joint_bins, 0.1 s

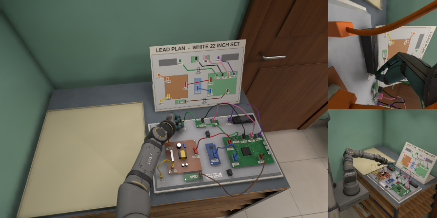R joints -70 73 -67 97 9 17 18, 585 42 896, 11 -71 -70, 99 6 10, 0, tips 12 30 104, 13 49 106, 6 38 52. Torso joints 556. Base. Camera 161 167 1601, 58 -7 -81, -12 -99 0

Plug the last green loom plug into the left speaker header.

127 132 127 128 130 128 132 0 128 128 128 128 128 128 128 128 128 128 128 128 128
